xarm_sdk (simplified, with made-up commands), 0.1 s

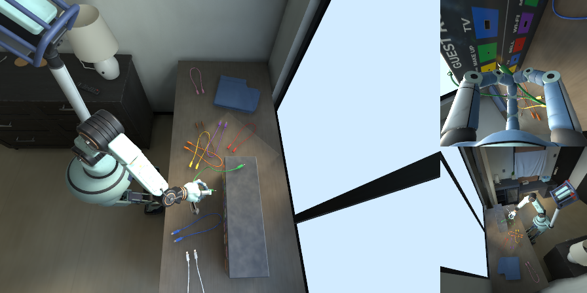R 454 -252 165, 72 13 -69, -67 41 -62, 1, tips 0 -8 129, 8 2 133, -9 2 133. Base. Camera 411 -524 1208, 13 43 -89, 98 -20 5
arm.set_servo_cartesian([454.1, -252.0, 164.7, -137.8, 22.4, -102.4])
arm.set_gripper_position(7)
arm.move_thumb(0.0, -7.9, 129.3)
arm.move_index(8.5, 2.2, 133.4)
arm.move_middle(-8.9, 2.0, 133.4)
base.move(0.0, 0.0, 0.0)

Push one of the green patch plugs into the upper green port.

arm.set_servo_cartesian([463.3, -253.0, 160.1, -137.9, 22.2, -102.5])
arm.set_gripper_position(0)
arm.move_thumb(0.0, -3.0, 126.5)
arm.move_index(-6.0, -3.7, 121.8)
arm.move_middle(5.9, -3.8, 122.1)
